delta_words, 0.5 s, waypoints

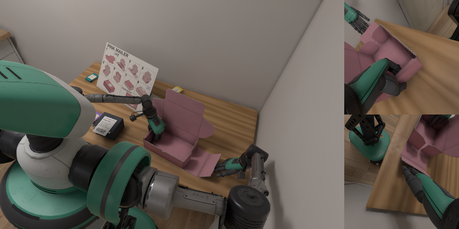R 341 878 402, 33 90 -28, -71 43 56, 30, tips 55 104 74, 27 144 97, 4 154 102, -17 145 97, -40 123 85. L -48 916 661, -17 97 15, -73 -22 64, 5, tips 14 -34 123, 24 -55 124, 6 -53 124, -10 -43 56, -22 -42 51. Base. Camera 937, 5 74 67, 100 -6 0

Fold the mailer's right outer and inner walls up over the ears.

R left 33 down 37 away 21 tipaway 4 tipleft 5i500500500m500500500r500500500l500500500 L left 1 down 6 away 1 tipaway 0 close 5t497482493i498507498m501502499r500501501l500500501 B500500500
